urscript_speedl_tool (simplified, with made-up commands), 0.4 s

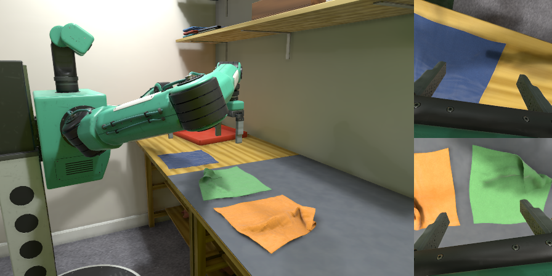R 70 233 947, 0 100 0, -52 0 86, 110. L -202 320 1355, 0 100 0, -52 0 86, 110. Base. Camera 443, 0 25 97, 100 0 0

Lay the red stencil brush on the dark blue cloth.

right: speedl(in_tool([0.001, -0.001, 0.000, 0.00, 0.00, 0.00]), a=5)
right: rq_move(0)
left: speedl(in_tool([0.000, 0.000, 0.000, 0.00, 0.00, 0.00]), a=5)
left: rq_move(0)
set_base([0.043, 0.160, -0.044])
